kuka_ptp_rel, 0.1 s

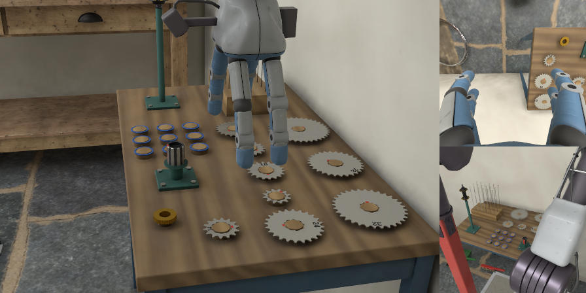R joints 12 42 100 0 39 -102, 757 -123 280, 0 0 -100, 0 100 0, 126, tips 18 -74 147, 18 74 147, -18 74 147, -18 -74 147. Torso joints 551. Base. Camera 603 -671 519, 20 88 -42, 98 -22 1

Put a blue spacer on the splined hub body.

PTP_REL {A1 -0.02, A2 -0.05, A3 0.06, A4 -0.01, A5 -0.03, A6 0.03}
SET_base({forward 0.6, left 27.9, turn_left 0.00})
